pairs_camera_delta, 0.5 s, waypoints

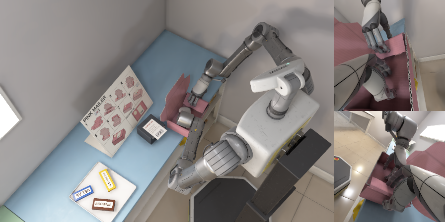R 178 -57 2018, -11 57 81, -66 57 -49, 44, tips 14 21 134, 25 81 136, 6 82 136, -11 82 131. L 111 58 1996, -1 53 85, -4 85 -53, 44, tips 14 -21 134, 25 -81 135, 7 -83 135, -12 -84 131. Base. Camera 2527, 1 -53 -85

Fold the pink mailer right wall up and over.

R: position x=-2 y=+5 z=+13 rotation rx=+3.9 ry=+2.3 rz=-6.0 grip=-1 thumb thumb_x=+0 thumb_y=+0 thumb_z=+0 index index_x=+0 index_y=+0 index_z=+0 middle middle_x=+1 middle_y=-1 middle_z=+0 ring ring_x=+0 ring_y=+0 ring_z=+0 | L: position x=+0 y=+7 z=+7 rotation rx=+0.1 ry=+0.0 rz=+0.0 grip=+3 thumb thumb_x=-1 thumb_y=+2 thumb_z=+1 index index_x=+0 index_y=-2 index_z=+1 middle middle_x=+0 middle_y=-1 middle_z=+0 | base forward=+0 left=+0 turn_left=+0.0
